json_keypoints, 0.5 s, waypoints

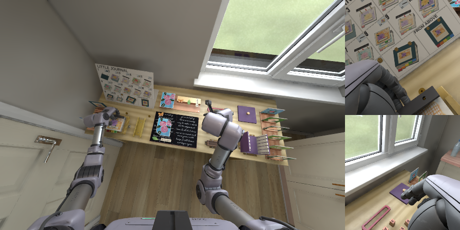R 455 -232 1152, 42 8 -90, 18 -98 0, 96, tips 15 -12 123, 26 105 124, 5 106 125, -16 106 122, -40 102 103. L 538 437 884, 3 -2 -100, -98 18 -3, 15, tips 15 -30 124, 22 -60 125, 5 -60 125, -12 -42 57, -28 -39 52. Base. Camera 216 0 1722, 37 0 -93, 1 -100 0
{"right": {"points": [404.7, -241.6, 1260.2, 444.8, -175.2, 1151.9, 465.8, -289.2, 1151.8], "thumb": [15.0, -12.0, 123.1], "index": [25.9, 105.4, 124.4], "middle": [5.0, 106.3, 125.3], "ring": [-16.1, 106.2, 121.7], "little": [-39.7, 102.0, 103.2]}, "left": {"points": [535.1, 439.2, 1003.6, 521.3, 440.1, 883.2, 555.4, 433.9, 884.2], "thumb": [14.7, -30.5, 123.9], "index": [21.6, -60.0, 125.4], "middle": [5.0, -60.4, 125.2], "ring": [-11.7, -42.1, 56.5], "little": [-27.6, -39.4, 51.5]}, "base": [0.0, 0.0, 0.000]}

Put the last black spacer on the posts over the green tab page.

{"right": {"points": [404.7, -241.5, 1260.2, 444.7, -175.0, 1151.8, 465.7, -289.1, 1151.7]}, "left": {"points": [534.9, 439.1, 997.7, 528.3, 438.7, 877.5, 548.0, 435.1, 878.1], "thumb": [15.8, -40.0, 121.3], "index": [21.6, -53.9, 123.5], "middle": [5.0, -56.5, 122.9], "ring": [-11.5, -41.4, 57.0], "little": [-27.3, -39.5, 51.5]}, "base": [0.0, 0.1, 0.000]}
